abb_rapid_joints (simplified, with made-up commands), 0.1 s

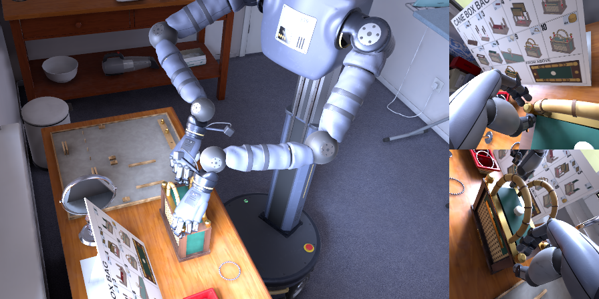R joints 57 29 -95 98 20 -59 74, 505 -40 148, 0 0 -100, 96 29 0, 20, tips 14 29 124, 24 65 126, 6 64 125, -10 40 66, -21 39 60. L joints 39 9 -46 67 4 -67 54, 649 98 147, 0 -1 -100, -98 -21 1, 21, tips 15 -29 124, 24 -65 126, 7 -64 125, -10 -40 66, -21 -39 60. Torso joints 899. Base. Camera 1247 684 1202, -58 -46 -67, -68 73 9
T_ROB_R: MoveAbsJ [57.1,28.9,-95.4,98.5,20.4,-59.1,73.8], v10, fine, tool0;
T_ROB_R: g_MoveTo 20.3;
T_ROB_R: Set_thumb [14.5,29.2,124.3];
T_ROB_R: Set_index [23.9,64.7,125.6];
T_ROB_R: Set_middle [6.0,64.3,124.9];
T_ROB_R: Set_ring [-9.8,40.1,65.9];
T_ROB_R: Set_little [-21.1,39.4,59.6];
T_ROB_L: MoveAbsJ [39.0,9.4,-45.8,66.8,4.1,-67.1,53.8], v10, fine, tool0;
T_ROB_L: g_MoveTo 20.5;
T_ROB_L: Set_thumb [14.6,-29.3,124.4];
T_ROB_L: Set_index [24.3,-65.3,125.7];
T_ROB_L: Set_middle [6.6,-64.4,125.5];
T_ROB_L: Set_ring [-9.6,-40.0,66.2];
T_ROB_L: Set_little [-21.0,-39.3,59.8];
Set_torso [899.5];
Set_base [0.0,0.0,0.0];

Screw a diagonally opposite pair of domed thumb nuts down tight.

T_ROB_R: g_MoveTo 17.2;
T_ROB_R: Set_thumb [15.5,31.2,124.3];
T_ROB_R: Set_index [23.9,61.7,125.6];
T_ROB_R: Set_middle [6.0,62.3,124.9];
T_ROB_R: Set_ring [-9.9,40.0,65.6];
T_ROB_R: Set_little [-20.8,39.4,59.7];
T_ROB_L: g_MoveTo 17.0;
T_ROB_L: Set_thumb [14.7,-31.2,124.3];
T_ROB_L: Set_index [23.3,-61.3,125.7];
T_ROB_L: Set_middle [6.6,-61.4,125.5];
T_ROB_L: Set_ring [-9.7,-40.0,65.6];
T_ROB_L: Set_little [-21.2,-39.3,59.7];
